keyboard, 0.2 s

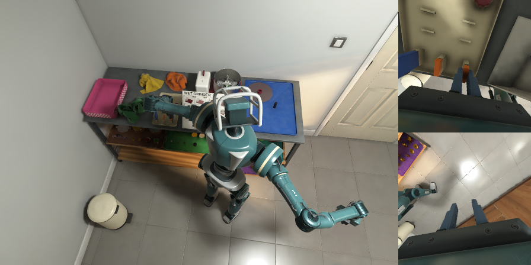R 717 1429 295, 0 100 0, 80 0 -59, 33. L -274 1515 1075, -1 100 -1, 99 1 -14, 11. Base. Camera 1578, -4 85 52, 100 4 0

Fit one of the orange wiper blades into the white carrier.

L> r24 w4 x11
